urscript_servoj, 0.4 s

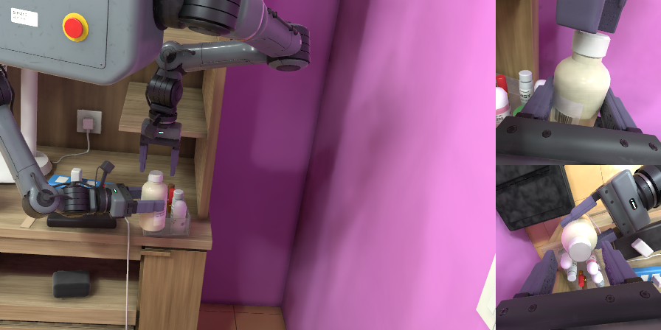R joints 70 23 -105 109 -74 -25 161, 326 -72 907, 0 1 -100, -25 97 1, 66. L joints 25 14 -121 63 64 5 -127, 326 -71 817, 64 -77 -7, -77 -64 0, 64. Torso joints 545. Base. Camera -1030 -557 1560, 90 17 -39, 24 -96 14
servoj([1.2184, 0.3984, -1.8314, 1.9100, -1.2860, -0.4412, 2.8114]) # right
rq_move(77) # right
servoj([0.4282, 0.2479, -2.1046, 1.0929, 1.1144, 0.0800, -2.2177]) # left
rq_move(83) # left
set_torso([0.545])
set_base([0.000, 0.000, 0.0000])

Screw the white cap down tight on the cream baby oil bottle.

servoj([1.2281, 0.6790, -1.8081, 2.0786, -1.1091, -0.5565, 2.6009]) # right
servoj([0.4299, 0.2496, -2.1057, 1.0976, 1.1162, 0.0797, -2.2197]) # left
rq_move(109) # left
set_base([0.000, 0.000, -0.0001])
